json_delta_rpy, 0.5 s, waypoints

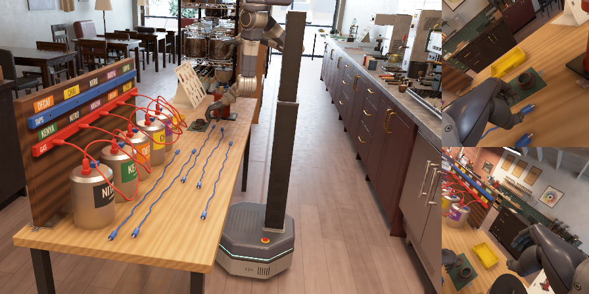R 291 -277 396, 37 30 -88, 78 41 47, 27, tips 15 26 124, 21 67 125, 4 68 126, -13 68 122, -27 70 110. L 293 -96 55, 7 -9 -99, -100 1 -7, 26, tips 15 -26 124, 21 -67 125, 4 -67 125, -13 -68 121, -27 -70 109. Base. Camera -45 1987 734, 13 -92 -37, -99 -15 4

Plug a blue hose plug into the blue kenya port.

{"right": {"position": {"x": 0.2, "y": -0.3, "z": -0.1}, "rotation": {"roll": -0.1, "pitch": 0.0, "yaw": 0.0}, "thumb": {"thumb_x": -0.1, "thumb_y": 0.1, "thumb_z": 0.0}, "index": {"index_x": -0.3, "index_y": 0.5, "index_z": 0.5}, "middle": {"middle_x": 0.0, "middle_y": -0.1, "middle_z": 0.0}, "ring": {"ring_x": 0.1, "ring_y": 0.1, "ring_z": 0.5}, "little": {"little_x": -0.7, "little_y": -0.4, "little_z": -0.1}}, "left": {"position": {"x": 0.8, "y": 0.6, "z": -28.3}, "rotation": {"roll": 0.0, "pitch": 0.1, "yaw": 0.1}, "grip": 0.16, "thumb": {"thumb_x": 0.0, "thumb_y": -4.4, "thumb_z": -1.0}, "index": {"index_x": 0.0, "index_y": 3.4, "index_z": -1.0}, "middle": {"middle_x": 0.0, "middle_y": 1.0, "middle_z": 0.0}, "ring": {"ring_x": 0.0, "ring_y": 3.0, "ring_z": 0.0}, "little": {"little_x": 0.0, "little_y": 3.0, "little_z": 0.0}}, "base": {"forward": 0.2, "left": 0.0, "turn_left": 0.0}}
